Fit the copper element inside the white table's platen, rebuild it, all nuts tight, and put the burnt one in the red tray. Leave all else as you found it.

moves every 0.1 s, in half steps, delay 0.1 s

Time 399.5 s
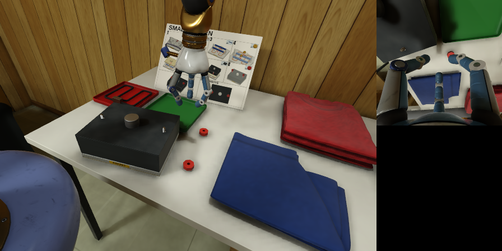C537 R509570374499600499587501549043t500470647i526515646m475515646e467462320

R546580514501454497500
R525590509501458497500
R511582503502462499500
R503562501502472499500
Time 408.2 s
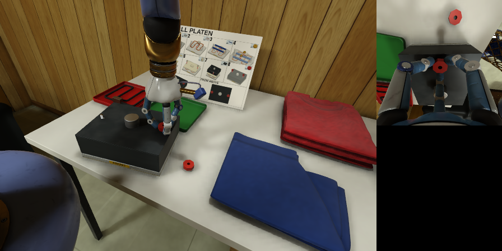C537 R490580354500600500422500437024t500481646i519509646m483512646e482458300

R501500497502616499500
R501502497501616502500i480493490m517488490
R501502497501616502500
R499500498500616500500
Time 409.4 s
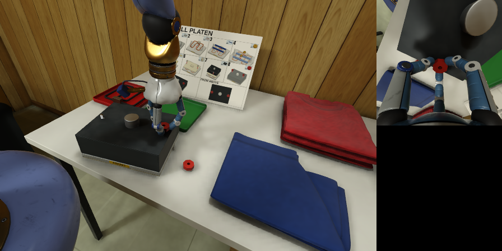C537 R489581354500600500543500590024t500481646i518511646m482511646e461453312

R498502501500614500500
R498502501501616502500
R498502501501616502500
R498502501500614500500
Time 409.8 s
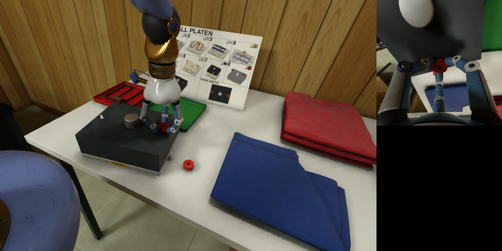C537 R489581354500600501593500537024t500481646i518511646m482510646e456454315

R500502500498614501500
R501502502500616500500
R501502502500616500500
R500502500500614500500
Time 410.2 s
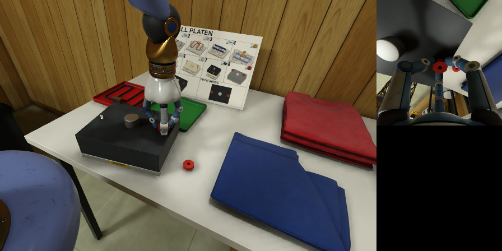C537 R489581354500600500588500453024t500481646i518511646m482510646e449455320

R501502502500614500500
R500502500500616500500
R502502499500616500500
R502502499501614502500i482491491m518490491
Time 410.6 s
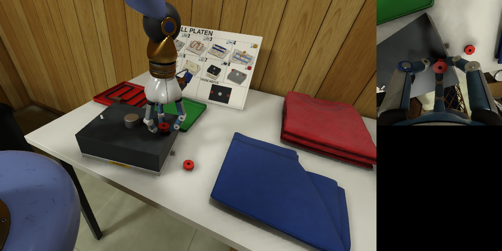C537 R490581354500600500522500402024t500481646i518511646m482510646e442458325

R502502499500614500500
R502502499498616501500
R502502499498608501500
R502502499500566500500
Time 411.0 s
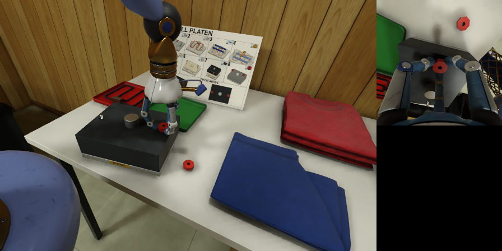C537 R490580354500600500440500420024t500481646i518510646m482511646e436462330

R500502500500524500500
hold
hold
Rt500510495i485494493m514492493
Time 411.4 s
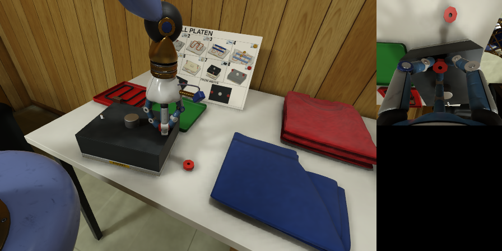C537 R490581354500600500419500441025t500481646i519511646m482511646e433464331

Rt500503499i495498498m505497498
Rt500499500i501500500m499500500
Rt500499500i501500500m499501500
Rt500498500i501501500m498501500
Rt500498500i501501500m498501500
Rt500494500i504503500m495502500
Rt500494500i505503500m496502500
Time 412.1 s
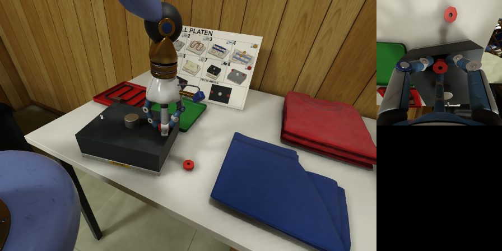C537 R490581354500600500419500441032t500477646i521512646m479513646e433464331

Ri503502500
hold
R500500500500492500500
R499498498500452500500
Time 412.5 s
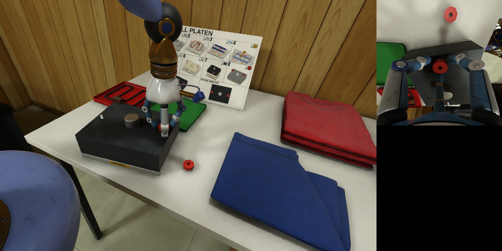C537 R490581354500600500421500439040t500472646i524514646m476514646e433464331

R499496498500408500500
R499494498500388500500
R497496499500386500500
R497498499500384500500
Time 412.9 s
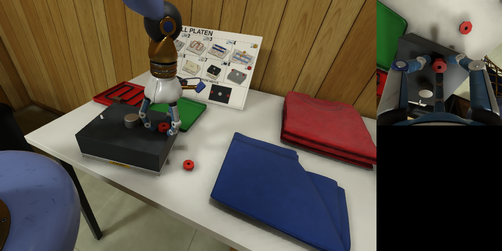C537 R490580354500600500474500404040t500472646i524514646m476514646e438461328

R500498500502384499500
R500498500502384499500
R500498500500386500500
R500498500500386500500
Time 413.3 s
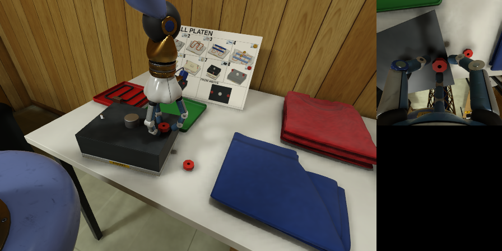C537 R489580354500600500557500418040t500472646i524514646m476514646e445457323

R500500500500384500500
R500500500500384500500
R500498500500386500500
R500498500500386500500
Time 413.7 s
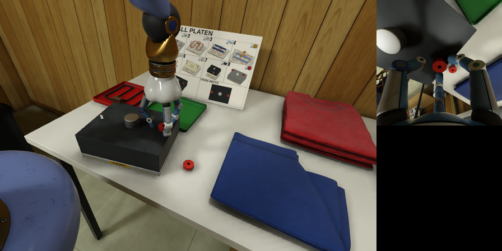C537 R489580354500600500599500489040t500472646i524514646m476514646e451454318

R502500499500384500500
R500500500500384500500
R500500500500386500500
R500500500500386500500
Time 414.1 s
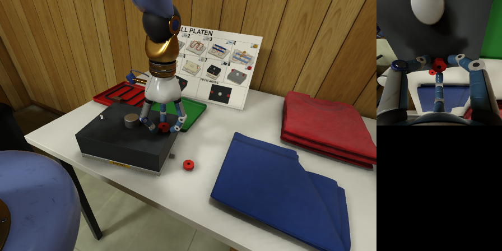C537 R489580354500600500573500569040t500472646i524514646m476514646e458453314

R500500500500384500500
R500498500499384498500
R500500500499386498500
R500500500498386501500
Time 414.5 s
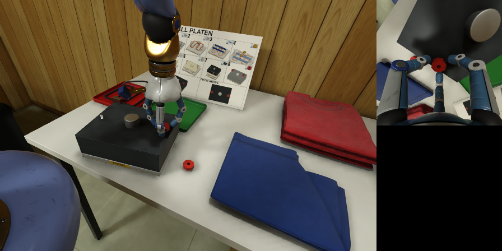C537 R489580354500600500495500600040t500472646i524514646m476514646e464453310

R500500500498386501500
R500500500500386500500
R500500500500384500500
R500500500500384500500
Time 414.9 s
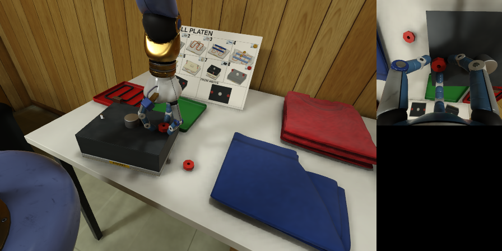C537 R489580354500600500421500561040t500472646i524514646m476514646e470454306

R499500498500386500500
R499500498499386498500
R500500500499384498500
R500500500500384500500
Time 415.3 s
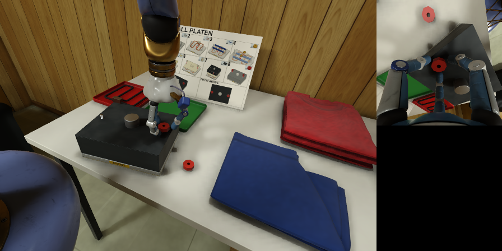C537 R489580354500600499402500479040t500472646i524514646m476514646e476456302

R500500500500386500500
R500500500500386500500
R500500500500392500500
R502500499500432500500
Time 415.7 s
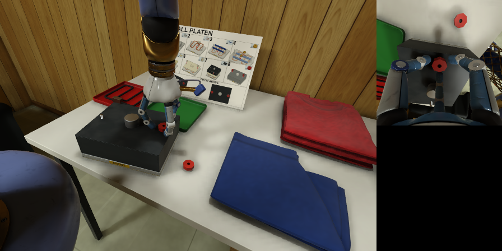C537 R489580354500600500452500412040t500472646i524514646m476514646e483459298

hold
hold
hold
hold
R500498500500500500500t500504500i496498500m503497500
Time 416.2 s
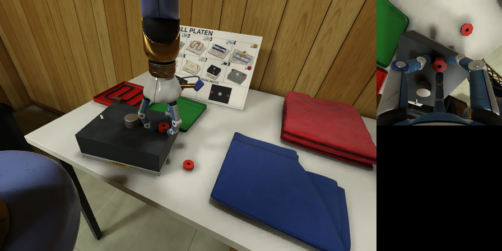C537 R489580354500600500470500405040t500472646i524514646m476514646e486460296

hold
Rt500504500m503498500
Rt500504500i496498500m504498500
Rt500504500i496498500m504498500
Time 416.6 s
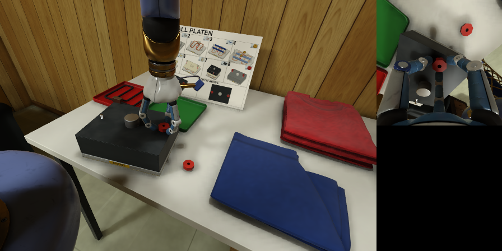C537 R489580354500600500470500405032t500476646i521512646m479512646e486460296

Rt500504500i496498500
Rt500499500i501500500m504498500
Rt500503499i496497498m504498498
Rt500509496i488493494m511494495
Rt500512495i485492493m512493493
R500500500500526500500m512493494
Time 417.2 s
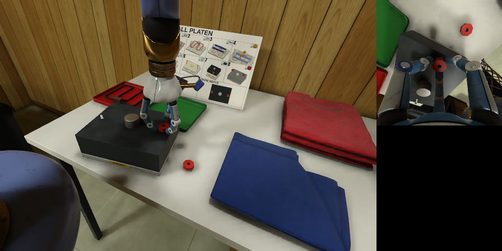C537 R489580354500600500470500405026t500479646i519511646m482510646e486460296

R500500500500572500500t500510496
R498500501500604500500
R500500500500614500500t500511495i485492493m513492493
R500500500503614501500t500513495i483492492m515491492
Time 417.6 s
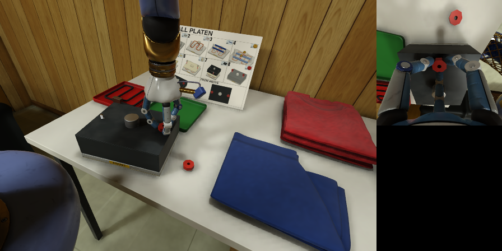C537 R489580354500600500424500435025t500479646i519510646m483510646e482458299

R499500498500616500500t500514493i481491490m517489490
R498498501500616500500
R498498501500616500500
R498498501501616502500
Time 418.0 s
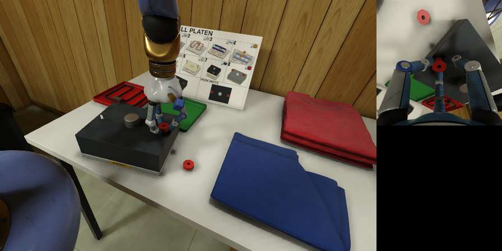C537 R489580354500600500404500527025t500479646i518510646m483510646e474455304

R498498501501614502500
R500498500500614500500
R498498501500616500500
R498498501500616500500
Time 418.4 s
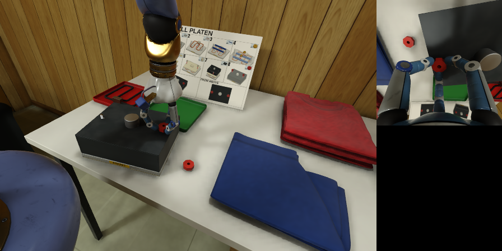C537 R489580354500600500448500585025t500479646i518510646m482509646e469454307

R500498500500614500500
R498498501500614500500
R498498501501616502500
R498498501501616502500
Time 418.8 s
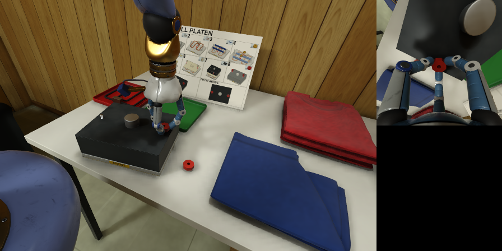C537 R489580354500600500531500595025t500479646i518510646m482509646e463453311

R500500500500614500500
R500500500500614500500
R498498501500616500500
R498498501500616500500
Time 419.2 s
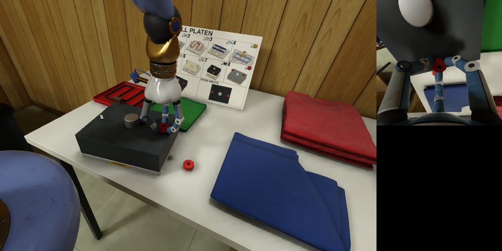C537 R489580354500600500592500538025t500480646i518510646m482510646e457454315

R500500500500614500500
R500500500500614500500
R500498500500616500500
R497500499500616500500
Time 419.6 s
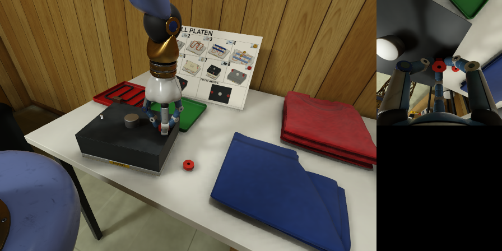C537 R490580354500600500589500455025t500480645i518510646m482510646e451455319

R497500499500616500500
R499500498500614500500
R500500500500614500500
R497500499500616500500
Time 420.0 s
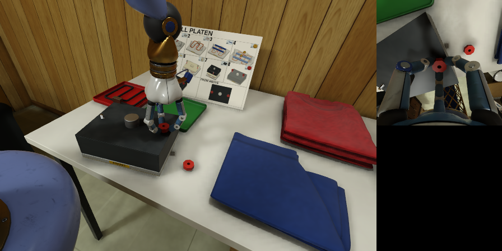C537 R490580354500600500523500403025t500480645i518510646m482510646e444457323

R497500499500616500500
R499500498498616501500
R499500498498616501500t500513494i481492491
R498500501500588500500
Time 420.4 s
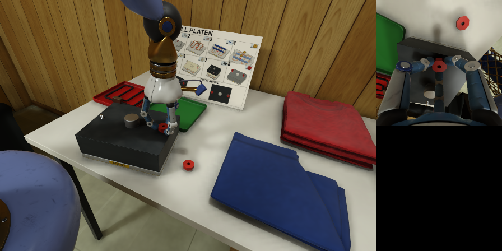C537 R490580354500600500432500426025t500480645i518510646m483510646e435462330

R498500501500542500500
hold
R498500501500500500500
hold
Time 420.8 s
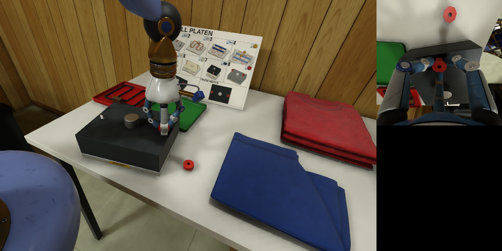C537 R490580354500600500419500441025t500480645i518510646m483510646e433463331

hold
Rt500507497i490496496m509494495
Rt500499500i499500500m501500500
Ri501500500m499500500
Rt500499500i501501500m499501500
Rt500499500i501501500m498501500
Rt500498500i501501500m497501500
R499500498t500496500i503502500m497502500
hold
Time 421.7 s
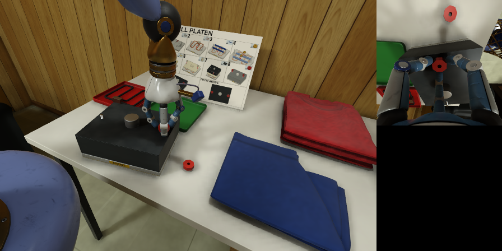C537 R489580354500600500420500440032t500476646i522512646m480511646e433463331

Rt500498500m498502500
Rt500499500i501501500m498501500
R502500499500474500500t500499500m498501500
R500500500500428500500
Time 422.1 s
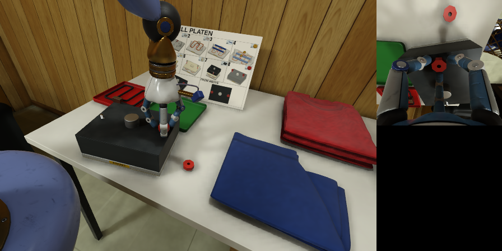C537 R489580354500600500421500438037t500473646i524513646m477513646e433463331

R500498500500396500500
R500498500500384500500i501501500
R500498500500382500500
R501498502502384499500t500499500
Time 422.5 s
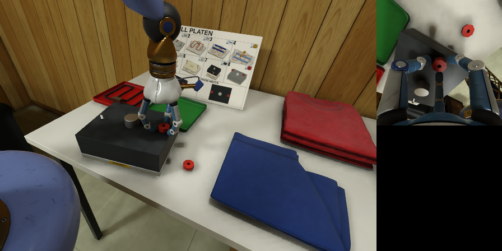C537 R489580354500600500486500401039t500473646i524514647m476514646e439460327

R500498500502384499500t500499501m499500501
R500500500500384500500
R502500499500384500500
R500498500500384500500
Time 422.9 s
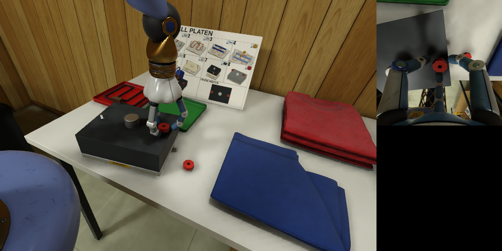C537 R489580354500600500567500425041t500472647i525514647m475514647e446456322

R500498500500382500500
R500500500500382500500
R500500500500384500500
R500500500500384500500
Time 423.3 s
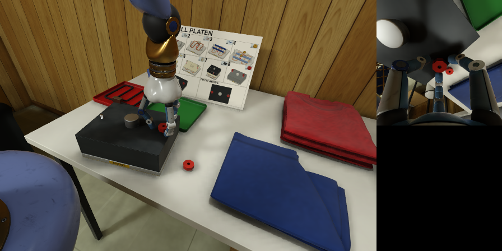C537 R489581354500600500600500504041t500472647i525514647m475514647e453454318

R500498500500384500500
R500498500500384500500
R502500499500384500500
R500500500500384500500
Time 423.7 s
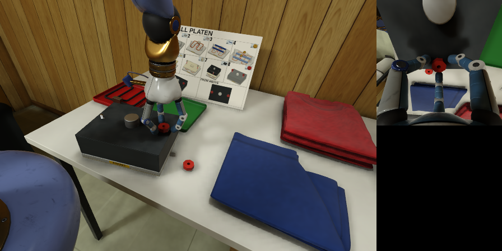C537 R489580354500600500561500579041t500472647i525514647m475514647e459453313

R500500500500384500500
R499500498500384500500
R499500498499384498500
R500500500499384498500
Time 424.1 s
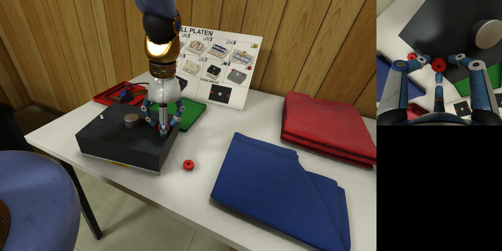C537 R489580354500600500479500598041t500472647i525514647m475514647e466453309

R500500500498384501500
R502500499498384501500
R500500500500384500500
R498500501500384500500
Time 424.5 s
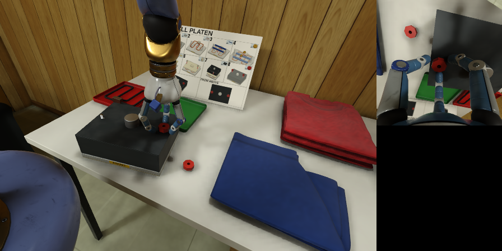C537 R489580354500600499411500547041t500472647i525514647m475514647e472455305

R500500500500384500500
R502500499500384500500
R499500498500382500500
R498500501500384500500
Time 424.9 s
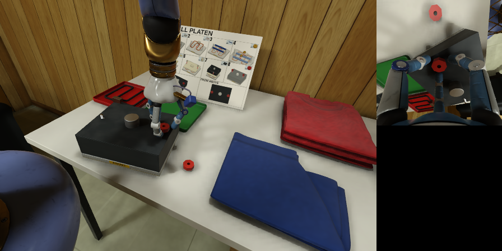C537 R489580354500600499412499452041t500472647i525514647m475514647e481457300

R500500500500410500500
R500500500502456499500
hold
R500498500500500500500
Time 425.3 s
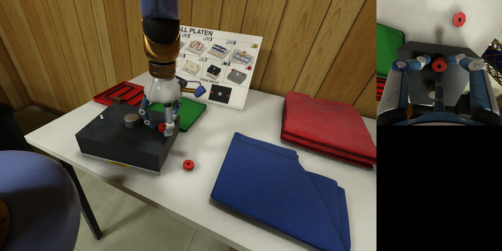C537 R489581354500600500439500421041t500472647i525514647m475514647e484459298

hold
R500500500
hold
Rt500506500i496498500m505497500
hold
Rt500506500i496498500m506497500
